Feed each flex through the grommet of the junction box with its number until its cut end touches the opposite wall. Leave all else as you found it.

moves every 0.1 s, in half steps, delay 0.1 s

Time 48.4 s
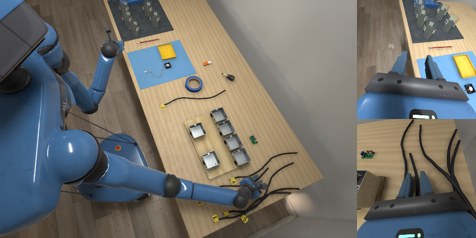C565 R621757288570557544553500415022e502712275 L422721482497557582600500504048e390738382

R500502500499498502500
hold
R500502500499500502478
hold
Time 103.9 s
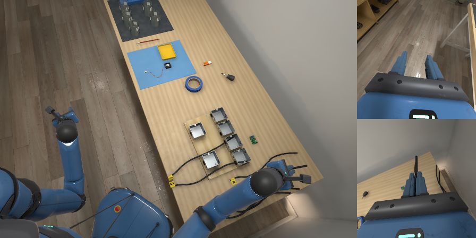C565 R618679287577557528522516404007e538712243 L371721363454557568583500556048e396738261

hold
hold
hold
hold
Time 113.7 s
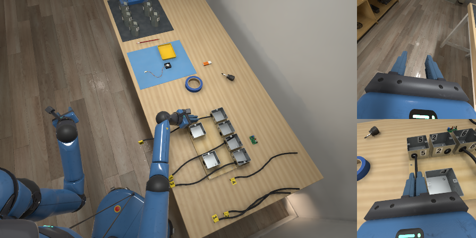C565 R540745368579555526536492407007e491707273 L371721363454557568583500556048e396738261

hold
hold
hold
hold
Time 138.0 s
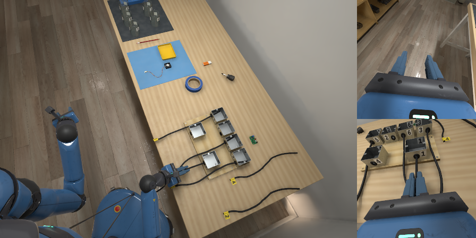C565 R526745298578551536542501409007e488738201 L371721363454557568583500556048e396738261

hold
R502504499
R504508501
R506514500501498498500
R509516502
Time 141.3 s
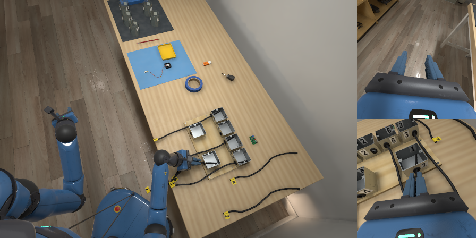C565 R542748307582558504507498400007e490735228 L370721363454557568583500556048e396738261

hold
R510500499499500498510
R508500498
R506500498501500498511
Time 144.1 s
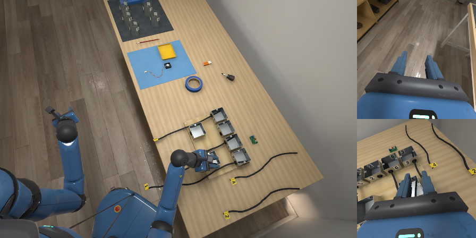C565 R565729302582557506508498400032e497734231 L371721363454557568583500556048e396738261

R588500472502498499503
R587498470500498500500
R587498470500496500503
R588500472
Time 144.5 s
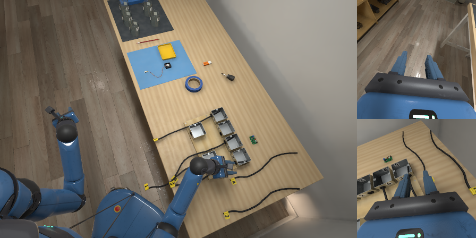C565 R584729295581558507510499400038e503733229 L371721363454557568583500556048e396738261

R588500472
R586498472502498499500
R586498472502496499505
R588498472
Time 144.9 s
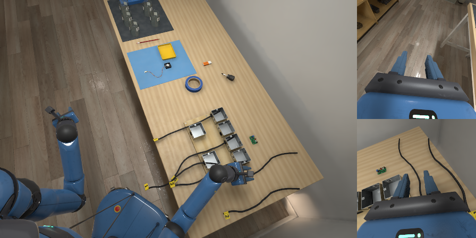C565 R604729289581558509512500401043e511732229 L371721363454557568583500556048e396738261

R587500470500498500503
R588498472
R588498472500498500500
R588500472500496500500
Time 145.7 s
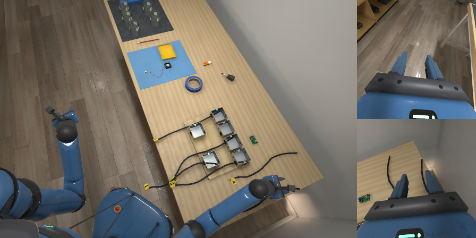C565 R643730277581558512515500401046e532722230 L371721363454557568583500556048e396738261

R551516496
R534512501
R518510503
R507504502
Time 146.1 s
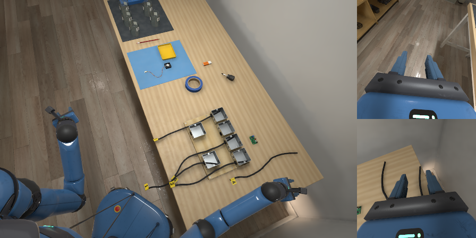C565 R653734276580558512515500401049e537719231 L371721363454557568583500556048e396738261

R502502501
R500500500
hold
R500500500502500499487
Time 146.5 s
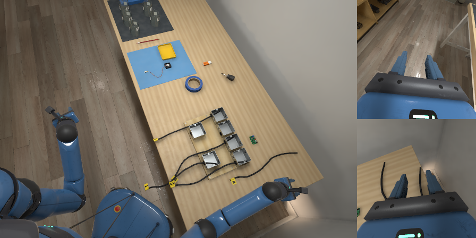C565 R653734276580558512516500401049e538719231 L371721363454557568583500556048e396738261

R500508500
R498518501500498500475
R498530501
R499542498500498500490
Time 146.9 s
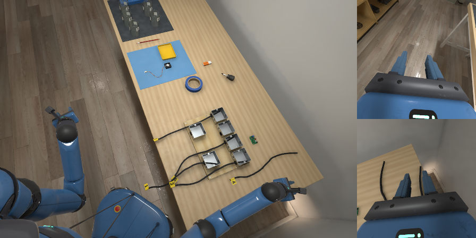C565 R653738276580558513516500401024e537719230 L371721363454557568583500556048e396738261

R499550498
R498552501500498500500
R498548501
R498542499
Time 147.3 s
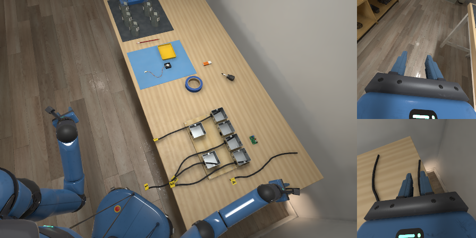C565 R653749276580558514518500402022e536721229 L371721363454557568583500556048e396738261

R498530499
R500520500
hold
hold
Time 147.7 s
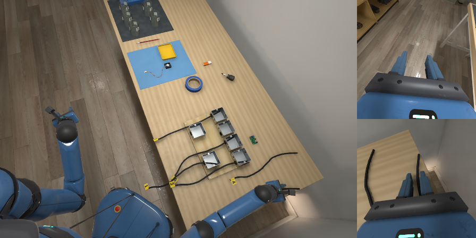C565 R653754276580558514518500402022e535721229 L371721363454557568583500556048e396738261

hold
hold
R500506500
R500514500
R500514500
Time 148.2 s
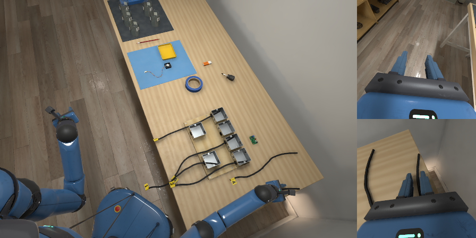C565 R653755276580558514518500402022e535721229 L371721363454557568583500556048e396738261

R500512500
R500508500
hold
hold
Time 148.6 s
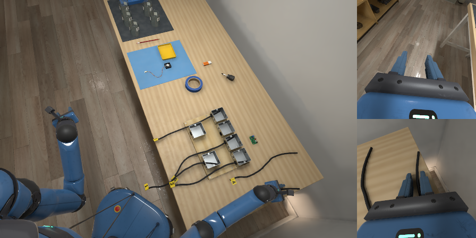C565 R653757276581557515518500402022e535721229 L371721363454557568583500556048e396738261

R498504501500500500478
hold
hold
hold
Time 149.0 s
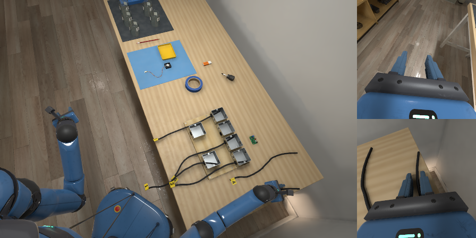C565 R653757276581557514518500402019e535721229 L371721363454557568583500556048e396738261

R500504500
hold
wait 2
R500500500
R500492500
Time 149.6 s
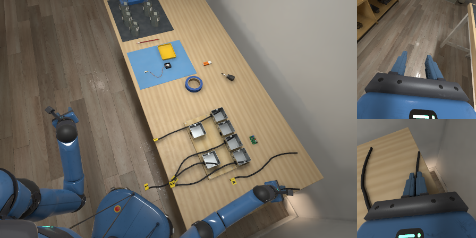C565 R653757276581557514518500402007e535721229 L371721363454557568583500556048e396738261

R498476501
R496458499
R491442498
R489430499
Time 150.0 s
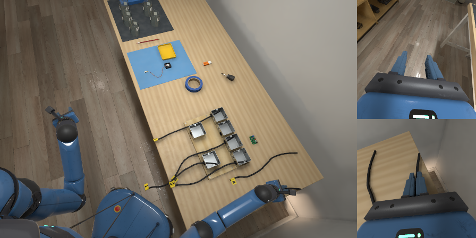C565 R652749276580558515518500402007e534722229 L371721363454557568583500556048e396738261

R483420498
R474416495
R465414493502502501500
R456414491504504501500
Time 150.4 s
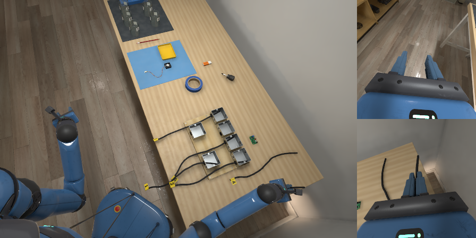C565 R646731275580558515517501402007e533722229 L371721363454557568583500556048e396738261

R443414489506506500500
R435416489509506502500
R432414488509506502500
R432414486509508502500
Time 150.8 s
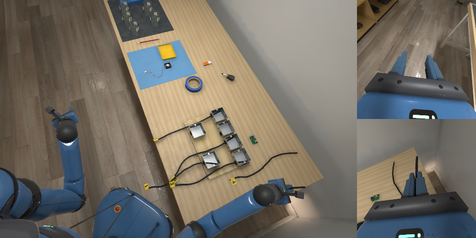C565 R632712272581557515513507401007e529724229 L371721363454557568583500556048e396738261

R437410488509508502500
R443406491507506502500
R452404491507506502500
R461406492507506502500
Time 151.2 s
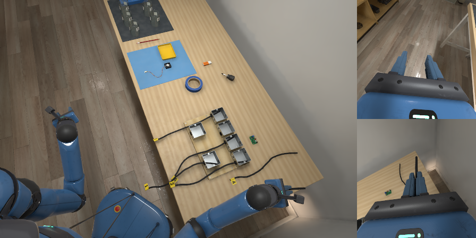C565 R619691270581557515509513401007e532721234 L371721363454557568583500556048e396738261

R471416493505504503500
R478432496504504501500
R485452498
R491470498
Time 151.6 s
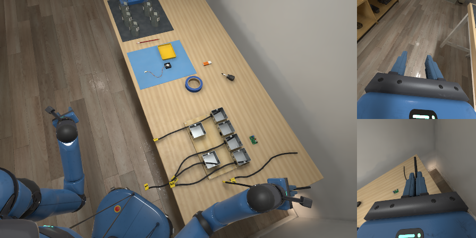C565 R614676269581557514506517402007e538714240 L371721363454557568583500556048e396738261

R498486499
R500496500501500502500
hold
hold
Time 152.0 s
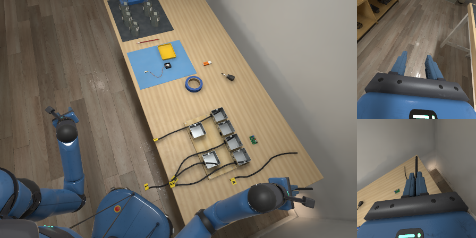C565 R614675269580558515506517402007e539713241 L371721363454557568583500556048e396738261

hold
hold
hold
hold
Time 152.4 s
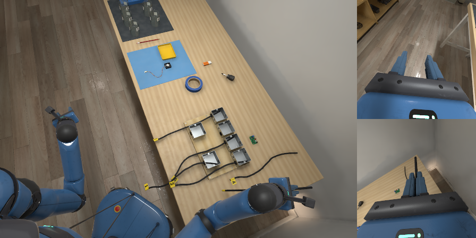C565 R614675269580558515506517402007e539713241 L371721363454557568583500556048e396738261

hold
hold
hold
hold
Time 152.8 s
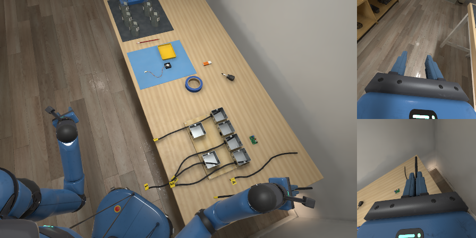C565 R614675269580558515506517402007e539713240 L371721363454557568583500556048e396738261

hold
hold
hold
hold
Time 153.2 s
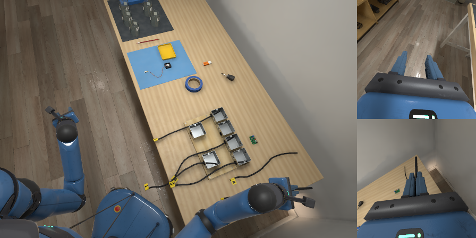C565 R614675269580558515506517402007e539713240 L371721363454557568583500556048e396738261

hold
hold
hold
hold
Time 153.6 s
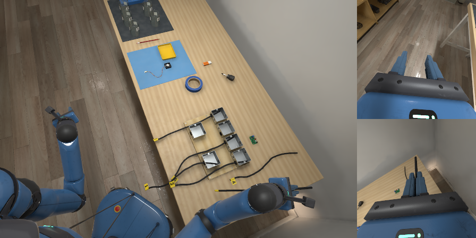C565 R614675269580558515506517402007e539713240 L371721363454557568583500556048e396738261

hold
hold
hold
hold
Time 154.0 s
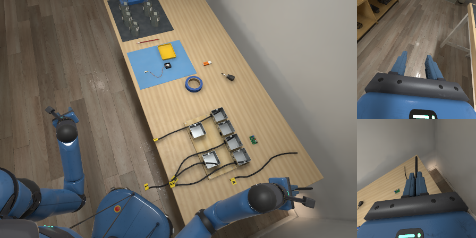C565 R614675269580558515506517402007e539713240 L371721363454557568583500556048e396738261

hold
hold
hold
hold
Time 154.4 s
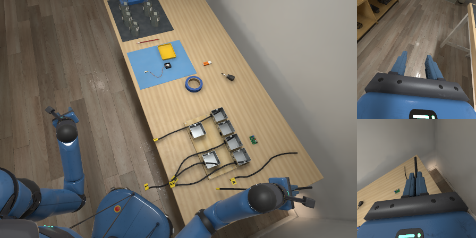C565 R614675269580558515506517402007e539713240 L371721363454557568583500556048e396738261

hold
hold
hold
hold
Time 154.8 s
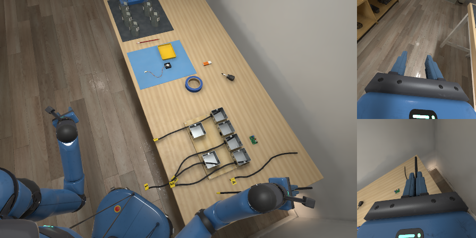C565 R614675269580558515506517402007e539713240 L371721363454557568583500556048e396738261

hold
hold
hold
hold
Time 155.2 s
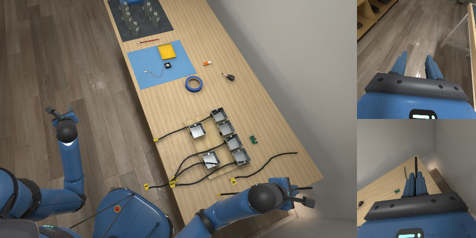C565 R614675269580558515506517402007e539713240 L371721363454557568583500556048e396738261

hold
hold
hold
R493498504
R482498511500498500500
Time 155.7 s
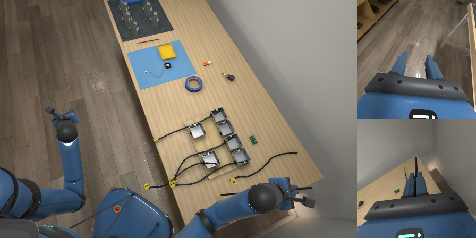C565 R614675269580558514506517402007e539713241 L371721363454557568583500556048e396738261

R468498521499496498500
R454500529499496498500
R437500542498494499500
R425498552498492499500
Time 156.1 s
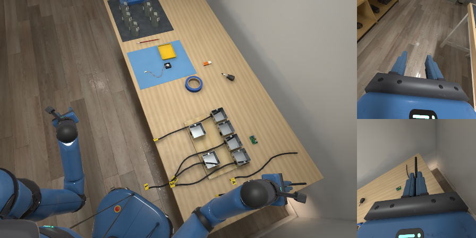C565 R605675274581557517509516402007e533715245 L371721363454557568583500556048e396738261

R415498559498490499500
R407500563499490498500
R404498564499490498500
R404498564498490499500
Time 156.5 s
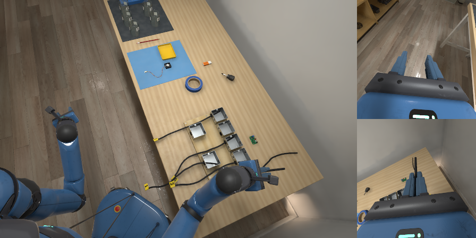C565 R586674288580556522516515402007e521717253 L371721363454557568583500556048e396738261

R404500566498490499500
R404500566498490499500
R404498566497490497500
R404498566499490496500
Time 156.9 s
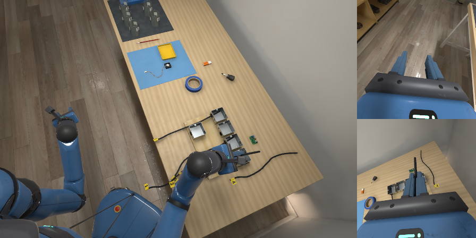C565 R565674302579555527524512404007e506716260 L371721363454557568583500556048e396738261

R402500566499488498500
R404500564498488499500
R409502562498490499500
R417510558499490498500
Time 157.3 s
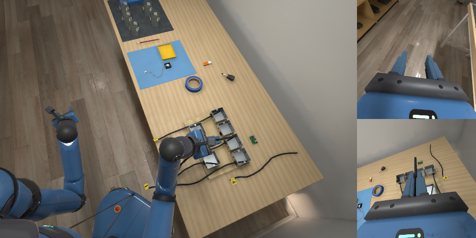C565 R543674317578553532532510406007e492715265 L371721363454557568583500556048e396738261

R430526548499492498500
R444542538498494499500
R462558529498494501500
R476572519
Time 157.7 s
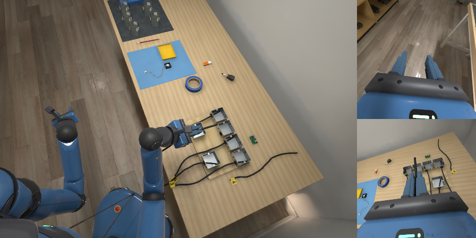C565 R529681327577552536537509407007e485718261 L371721363454557568583500556048e396738261

R489586511
R500596506500498500500
R509596504
R516594504
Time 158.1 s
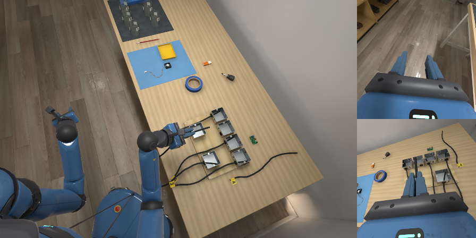C565 R527701330577553537538508408007e486726249 L371721363454557568583500556048e396738261

R525588508
R533582514
R542576517
R549570520
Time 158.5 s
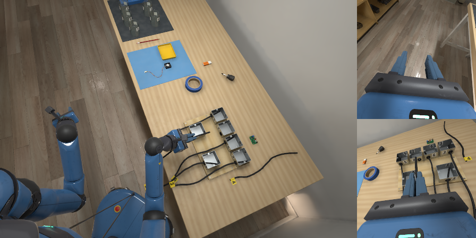C565 R533720332577553537538508408007e489730241 L371721363454557568583500556048e396738261

R551562519
R547556518
R537550515
R530546510
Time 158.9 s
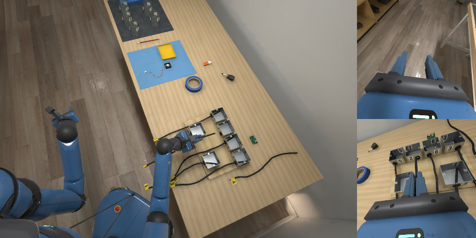C565 R544734336577553537538509408007e492731240 L371721363454557568583500556048e396738261

R521540507
R512534505
R505526503
R502518501
